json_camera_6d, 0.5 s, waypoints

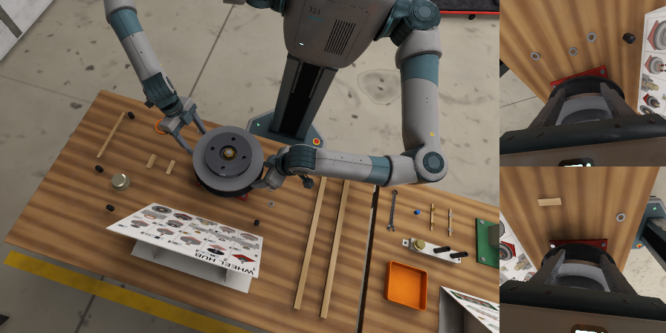R -189 -89 1030, 29 53 80, 47 -80 36, 80. L 38 29 997, -39 18 90, -47 80 -37, 80. Base. Camera 1044, 6 -39 -92
{"right": {"position": [-0.189, -0.089, 1.030], "rotation": [-0.832, -0.272, 0.483, 0.472, -0.804, 0.361], "gripper": 0.080}, "left": {"position": [0.038, 0.029, 0.997], "rotation": [0.791, 0.568, 0.227, -0.470, 0.802, -0.368], "gripper": 0.080}, "base": [0.000, 0.000, 0.000]}

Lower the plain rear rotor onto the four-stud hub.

{"right": {"position": [-0.177, -0.083, 1.034], "rotation": [-0.820, -0.249, 0.516, 0.477, -0.796, 0.373], "gripper": 0.079}, "left": {"position": [0.032, 0.025, 1.001], "rotation": [0.766, 0.587, 0.262, -0.481, 0.794, -0.371], "gripper": 0.080}, "base": [0.000, 0.000, 0.000]}
